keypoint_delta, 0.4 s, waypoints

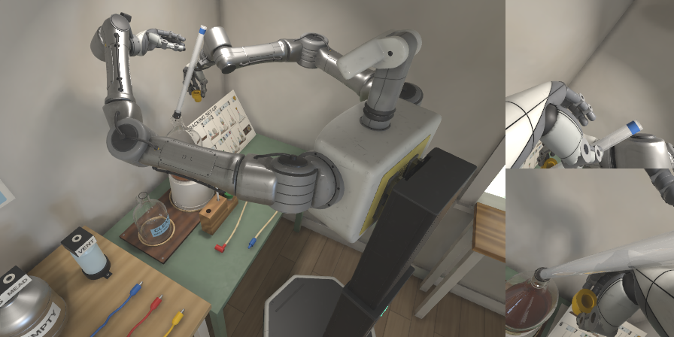R -214 578 1040, 0 100 0, -84 0 55, 34, tips 14 24 134, 25 74 135, 7 74 135, -11 68 132. L -239 385 1010, 94 30 17, 20 -6 -98, 42, tips 14 -22 134, 25 -79 135, 6 -80 135, -11 -80 131. Base. Camera 1107, 0 69 73, 100 0 0

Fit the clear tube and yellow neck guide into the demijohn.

R500500500489500509513500493t499518496i499488497m500495498 L530436524490521472499526482t500500500i500501500m500500500r500500500 B500500500
